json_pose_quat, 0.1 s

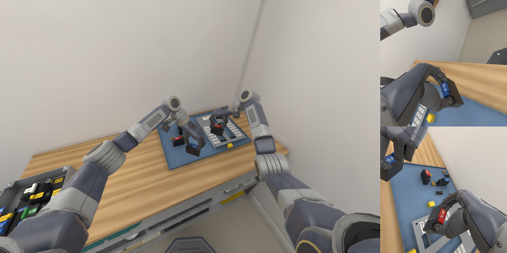R 652 -193 170, 0 0 -100, 50 86 0, 39, tips 15 18 124, 24 72 125, 6 72 125, -10 43 56, -22 42 51. L 516 -43 166, 0 0 -100, 43 91 0, 38, tips 14 -18 124, 24 -72 126, 7 -72 125, -10 -42 57, -22 -41 52. Base. Head -3 43. Camera 119 -5 672, 73 -4 -68, -5 -100 0
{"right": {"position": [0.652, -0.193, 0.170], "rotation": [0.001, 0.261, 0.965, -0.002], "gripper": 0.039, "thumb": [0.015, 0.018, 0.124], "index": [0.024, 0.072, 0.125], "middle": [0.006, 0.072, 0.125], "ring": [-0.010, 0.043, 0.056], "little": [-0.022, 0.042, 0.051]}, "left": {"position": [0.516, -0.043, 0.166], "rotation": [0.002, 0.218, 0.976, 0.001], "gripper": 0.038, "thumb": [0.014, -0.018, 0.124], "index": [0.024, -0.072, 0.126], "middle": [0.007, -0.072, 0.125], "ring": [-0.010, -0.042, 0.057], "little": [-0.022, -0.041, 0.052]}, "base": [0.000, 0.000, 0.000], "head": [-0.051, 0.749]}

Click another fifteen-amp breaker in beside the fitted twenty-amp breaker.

{"right": {"gripper": 0.023, "thumb": [0.018, 0.054, 0.113], "index": [0.022, 0.055, 0.121], "middle": [0.005, 0.054, 0.119]}, "left": {"position": [0.504, -0.046, 0.165], "rotation": [-0.001, 0.259, 0.966, 0.001], "gripper": 0.023, "thumb": [0.018, -0.055, 0.112], "index": [0.021, -0.053, 0.120], "middle": [0.006, -0.054, 0.118], "little": [-0.021, -0.042, 0.052]}}
